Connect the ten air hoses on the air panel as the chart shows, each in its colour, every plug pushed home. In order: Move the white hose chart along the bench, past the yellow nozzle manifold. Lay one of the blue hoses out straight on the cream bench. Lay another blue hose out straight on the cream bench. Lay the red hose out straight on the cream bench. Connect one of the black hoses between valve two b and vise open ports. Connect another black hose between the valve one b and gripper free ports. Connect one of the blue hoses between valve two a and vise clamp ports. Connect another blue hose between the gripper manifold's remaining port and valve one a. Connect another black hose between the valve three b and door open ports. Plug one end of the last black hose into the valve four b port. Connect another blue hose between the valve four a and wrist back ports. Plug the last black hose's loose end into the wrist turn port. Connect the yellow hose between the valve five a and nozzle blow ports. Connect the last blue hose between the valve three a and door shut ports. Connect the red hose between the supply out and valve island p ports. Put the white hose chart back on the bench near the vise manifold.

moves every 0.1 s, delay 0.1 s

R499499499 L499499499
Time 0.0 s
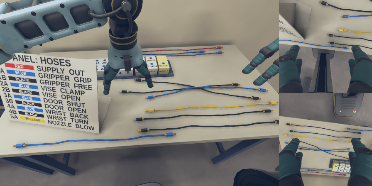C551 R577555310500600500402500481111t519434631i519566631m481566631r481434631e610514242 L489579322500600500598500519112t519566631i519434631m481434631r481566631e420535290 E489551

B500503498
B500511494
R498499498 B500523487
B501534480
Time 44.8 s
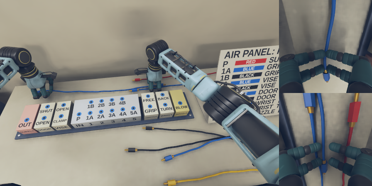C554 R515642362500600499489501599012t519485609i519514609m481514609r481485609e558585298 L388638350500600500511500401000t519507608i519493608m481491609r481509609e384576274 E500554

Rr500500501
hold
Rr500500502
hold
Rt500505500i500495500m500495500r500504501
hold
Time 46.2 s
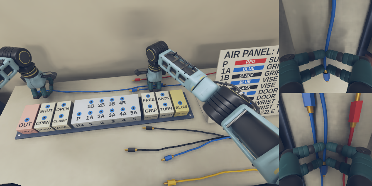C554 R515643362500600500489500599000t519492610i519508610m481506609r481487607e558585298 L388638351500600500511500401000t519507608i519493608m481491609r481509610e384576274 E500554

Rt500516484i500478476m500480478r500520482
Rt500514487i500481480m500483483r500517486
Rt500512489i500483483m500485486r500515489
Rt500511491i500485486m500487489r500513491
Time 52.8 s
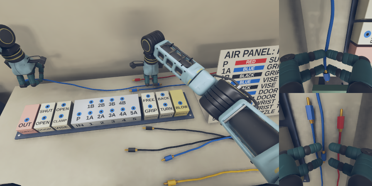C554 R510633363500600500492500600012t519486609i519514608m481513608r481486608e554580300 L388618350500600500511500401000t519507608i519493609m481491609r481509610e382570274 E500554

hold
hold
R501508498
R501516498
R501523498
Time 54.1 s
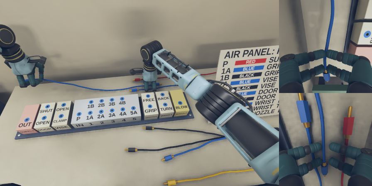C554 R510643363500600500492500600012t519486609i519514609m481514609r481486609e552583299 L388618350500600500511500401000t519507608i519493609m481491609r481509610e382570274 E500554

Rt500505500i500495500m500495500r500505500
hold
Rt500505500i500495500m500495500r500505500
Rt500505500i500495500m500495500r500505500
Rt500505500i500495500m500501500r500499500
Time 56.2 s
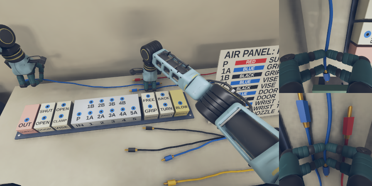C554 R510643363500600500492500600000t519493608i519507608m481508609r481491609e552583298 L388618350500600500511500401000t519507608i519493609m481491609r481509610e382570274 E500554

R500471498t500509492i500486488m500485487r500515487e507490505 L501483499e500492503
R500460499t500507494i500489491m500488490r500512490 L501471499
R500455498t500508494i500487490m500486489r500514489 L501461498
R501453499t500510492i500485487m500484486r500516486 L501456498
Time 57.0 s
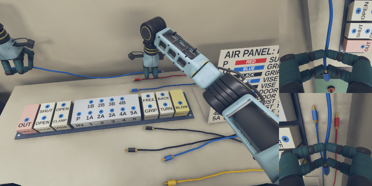C554 R510620363500600500492500600000t519493608i519507608m481508609r481491609e556576302 L388599350500600500511500401000t519507608i519493609m481491609r481509609e382564276 E500554

Rt500513487i500481480m500480479r500520479 Lt500490492i500515487m500516487r500484486
Rt500511491i500484485m500483484r500517484 Lt500492494i500511490m500512490r500487489
Rt500509494i500487490m500486489r500514489
Rt500508494i500489491m500488490r500512490
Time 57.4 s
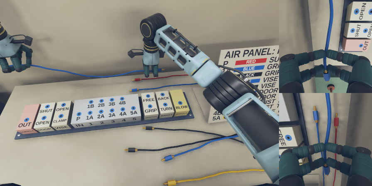C554 R510618363500600500492500600000t519493608i519507608m481508609r481492609e555575302 L388597350500600500512500401000t519507608i519493609m481491609r481509610e382563277 E500554

hold
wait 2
R501499499 L501498499
R501494499e499493500 L501493499e501494501
R501486499e499485500 L501485499e501486501
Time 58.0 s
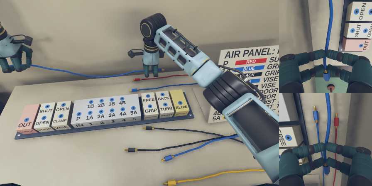C554 R510618363500600500492500600000t519493609i519507609m481509609r481491609e555575302 L388597350500600500511500401000t519507608i519493609m481491609r481509610e382563277 E500554

R501477499e499477500 L501477498e501479501
R501473498e499473500 L501473498e501475502
R501474498e499473500 L501474498e501475501
R501482499e498480500 L501481499e501481502
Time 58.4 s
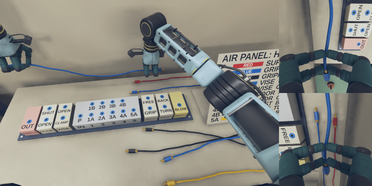C554 R510618363500600500492500600000t519493609i519507609m481509609r481491609e556574302 L388597350500600500511500401000t519507608i519493609m481491609r481509610e382563276 E500554

Re498488499
hold
hold
hold
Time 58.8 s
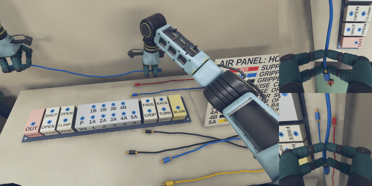C554 R510618363500600500492500600000t519493609i519507609m481509609r481491609e555575302 L388597350500600500511500401000t519507608i519493609m481491609r481509610e382563277 E500554

hold
B496500501
B486501503
R501498497 B473503505
B459505508
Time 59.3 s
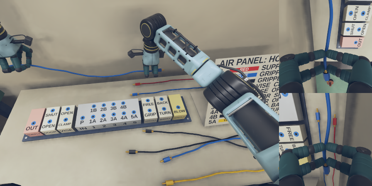C555 R509619362500600500492500600000t519493609i519507609m481509609r481491609e555575300 L388598350500600499511499401000t519507608i519493609m481491609r481509610e382563275 E500554

L500497493 B448506510
B440506512
R502499498 B437506513
B436506513
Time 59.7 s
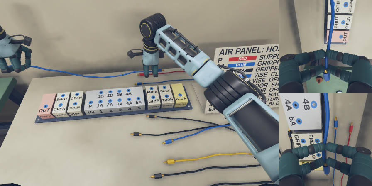C555 R510618362500600500492500600000t519493609i519507609m481509609r481491609e556575302 L387597350500600500512500401000t519507608i519493609m481491609r481509610e382563275 E500554

B439506512
B445505511
B454505510
B465504507
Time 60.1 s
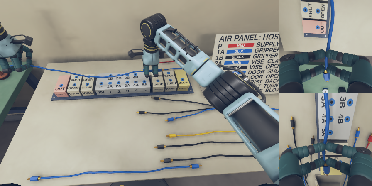C554 R510618363500600500492500600000t519493609i519507609m481509609r481491609e556575303 L388597351500600500512500401000t519507608i519493609m481491609r481509610e382563277 E500554

B479502504
hold
hold
hold
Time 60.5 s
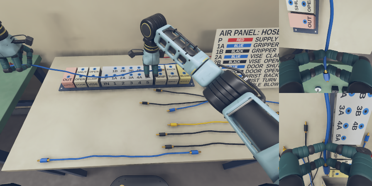C554 R510618364500600500492500600000t519493609i519507609m481509609r481491609e556575304 L388597351500600500511500401000t519507608i519493609m481491609r481509610e383563279 E500554

hold
hold
hold
hold
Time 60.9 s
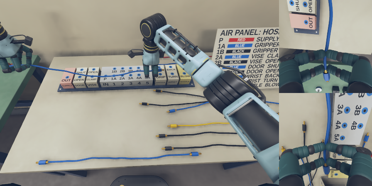C555 R510618362500600500492500600000t519493609i519507609m481509609r481491609e556575302 L388597350500600500511500401000t519507608i519493609m481491609r481509610e382563276 E500554

hold
hold
hold
hold
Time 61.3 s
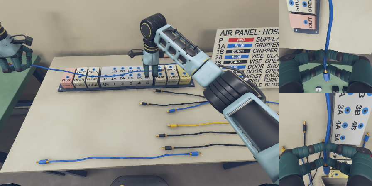C555 R510618363500600500492500600000t519493609i519507609m481509609r481491609e556575302 L388597350500600500511500401000t519507608i519493609m481491609r481509610e382563276 E500554

hold
hold
hold
R509499494m500487490 L506505495
R517500489 L512513490500501500500
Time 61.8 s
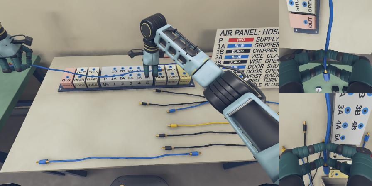C554 R510618363500600500492500600000t519493609i519507609m481509609r481491609e556575302 L388597350500600500511500401000t519507608i519493609m481491609r481509610e382563276 E500554

R526508484 L518528486
R530517481t500509493i500487489m500486488r500514488 L522542483
R532525480t500510492i500485487m500484486r500516486 L523552483500501500500
R531529481t500512490i500483484m500482483r500518483 L524555483t500491493i500514488m500515488r500485487
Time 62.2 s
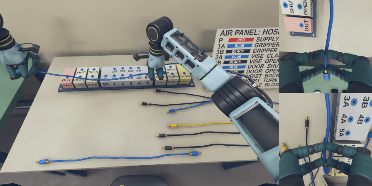C554 R516620359500600500492500600000t519493609i519507609m481508609r481491609e564579300 L392605347499600500511500401000t519507608i519493609m481491609r481509610e380565273 E500554

R529530481t500513488i500481481m500480480r500520480 L525556483500501499500t500489491i500516486m500517485r500482484
R527530481t500511490i500484485m500483484r500517484 L526555483t500488489i500518483m500519482r500481481
R525531482t500508494i500488490m500487489r500514489 L526556484500501499500t500486487i500519480m500520479r500479478
R522534483m500488490r500513490 L525556485t500485486i500521478m500522477r500478476
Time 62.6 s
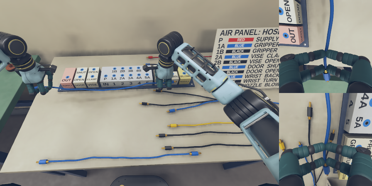C554 R525630353500600500492500600000t519493608i519507609m481508609r481491609e574586294 L399623342499600500510500400000t519507608i519493608m481492609r481509609e379570268 E500554

R517539487 L519555489t500485485i500521476m500522475r500477474
R511542491 L512553492501501499500
R506542496 L506547496
R502537498500499500500t500509493i500487489m500486488r500514488 L503540497m500522476
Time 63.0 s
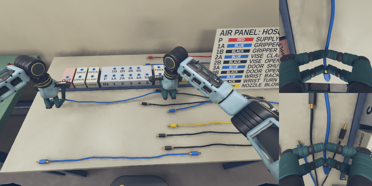C554 R531642349500600500492500600000t519493609i519507609m481508609r481491610e579592289 L406641338500600499509500400000t519507608i519493608m481492608r481509609e380576267 E500554

R500526498t500510492i500485487m500484486r500516486 L501526498e505508503
Rt500512490i500483484m500482483r500518483 L501513499e503503504
Rt500513488i500481481m500480480r500520480
Rt500511491i500484485m500483485r500517484 Lt500487488i500519481m500520480r500479479
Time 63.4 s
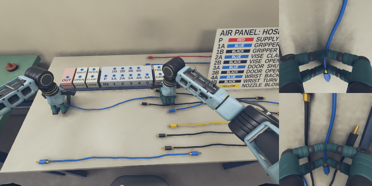C554 R531652348500600499491501600000t519493609i519507609m481508609r481491609e577594287 L406652338501600500508500400000t519507608i519493608m481492608r481509609e382579267 E500554

Rt500508494i500488490m500487490r500514489 Lt500489491i500516486m500517485r500482484
Rm500488490r500513490 Lt500492494i500512490m500513489r500486488
Li500511491m500512490r500487489
Ri500489491 Lt500493494i500511491m500512490r500487489
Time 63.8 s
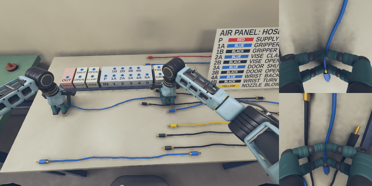C554 R531652348500600500491500600000t519493609i519507609m481508609r481491610e577594287 L406652338500600500508500400000t519507608i519493608m481492609r481509610e382579267 E500554

R501499499t500504496i500493493m500492493r500509492 Lt500496496i500507494m500508493r500491492
R501498499t500497499i500501498m500500497r500500497 L501498499t500503499i500498498m500500498r500499497
Rt500492500i500507500m500506499r500494499 L501497499t500508501i500492501m500494500r500505499
R501495499t500491501i500508501m500507500r500494500 L501494499t500508501i500491501m500493500r500506499
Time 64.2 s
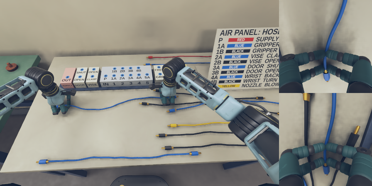C554 R531652348500600500491500600000t519492608i519508608m481509609r481490609e578594287 L406652338500600500508500400000t519508608i519492608m481491609r481510609e382579267 E500554

R501483499i500508501m500507501r500494500 L501482499t500506501m500493500r500506500
R501469499t500498501i500504501m500503501r500497501 L501469499t500502500i500497500m500497500r500503500
R501458499i500501500r500499500e507486508 L501458499
R501454499 L500454498
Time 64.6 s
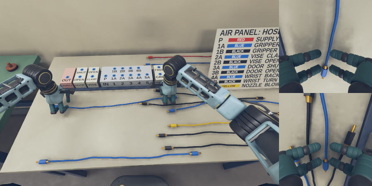C554 R531648348500600500491500600016t519484609i519516609m481516609r481484609e578593287 L407648338500600501508501400016t519516609i519484609m481484609r481516609e381578267 E500554

R501452499 L500452499
R501455499 L501455499
R500467499 L501467499
L501481499
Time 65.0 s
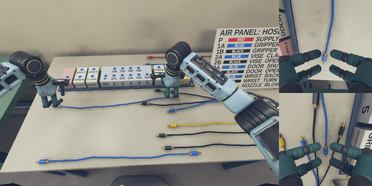C554 R531633348500600500491500600015t519484609i519516609m481516609r481484609e581589290 L406633338500600501508501400016t519516609i519484609m481484609r481516609e378573266 E500554

hold
hold
R501499499
hold
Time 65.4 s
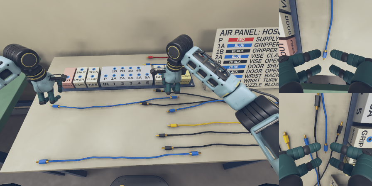C554 R531628348500600500491500600015t519484609i519516609m481516609r481484609e580587291 L406628338500600500508500400016t519516609i519484609m481484609r481516609e378572266 E500554

B502499500
B509497498
B520493496
R502501502 B530490494
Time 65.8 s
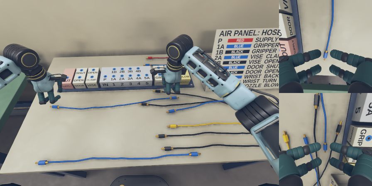C554 R532628349500600500491500600015t519484609i519516609m481516609r481484609e581587292 L407628339501600501508501400016t519516609i519484609m481484609r481516609e378572267 E500554

L502501503499500501500 B539487493
B546484491
B552482490
B555481490
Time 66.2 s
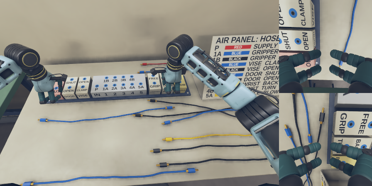C554 R532628349500600500491500600015t519484609i519516609m481516609r481484609e579587289 L407628339500600500509500400016t519516609i519484609m481484609r481516609e378572264 E500554

B555481490
B553481489
B550482490
B545484491
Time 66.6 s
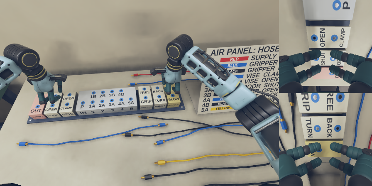C555 R531628348500600500491500600015t519484609i519516609m481516609r481484609e579587288 L406628338500600500508500400016t519516609i519484609m481484609r481516609e377572263 E500554

B537487493
B527491495
B517495497
hold
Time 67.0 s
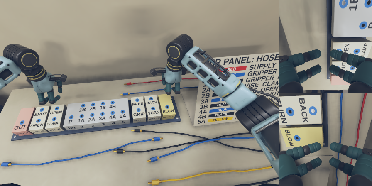C555 R531629347500600499491501600015t519484609i519516609m481516609r481484609e580587289 L406628337500600500508500400016t519516609i519484609m481484609r481516609e377571264 E500554

hold
hold
hold
hold
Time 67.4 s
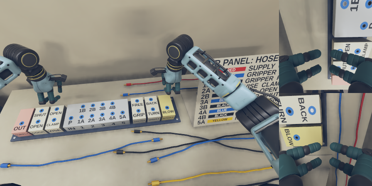C554 R531628348500600500491500600015t519484609i519516609m481516609r481484609e581587292 L406628338500600500509500400016t519516609i519484609m481484609r481516609e378572267 E500554

hold
hold
hold
L515492503502500500500t500507500i500492500m500493500r500508500
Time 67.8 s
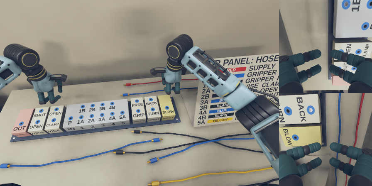C554 R531628348500600500491500600015t519484609i519516609m481516609r481484609e580587291 L406628338500600500509500400016t519516609i519484609m481484609r481516609e378572266 E500554

L530487510503499500500t500517508i500482508m500482508r500518508
L547488517504499500500t500523517i500476517m500476517r500524517
L557493521t500517514
L563499522503500500500t500509508
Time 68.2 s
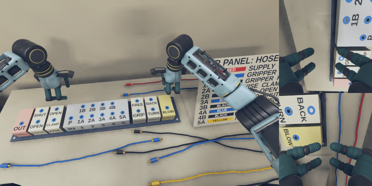C554 R531628348500600500491500600015t519484609i519516609m481516609r481484609e581587291 L416625342500600503509503400054t519536622i519466620m481466620r481534620e381573270 E500554

L565501522503500500500t500503502
L566502522
L566503522503499500500
L566503522
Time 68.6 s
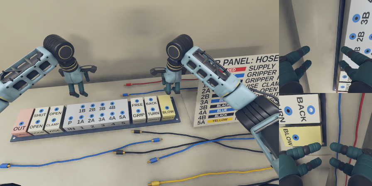C554 R531628348500600500491500600015t519484609i519516609m481516609r481484609e580587291 L436626349500600505510505401066t519541626i519459626m481459626r481541626e392579282 E500554

L566504521503500501500
L565505521503500501500e551502531
L565506521503500500500e552499528
L565507520504499500500
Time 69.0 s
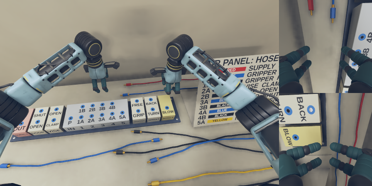C554 R531628348500600500491500600015t519484609i519516609m481516609r481484609e580587291 L457628356499600507510507401066t519541626i519459626m481459626r481541626e407581292 E500554

L563510518504499500500
L550518508504500500500
L534524498504500500500
L517521493
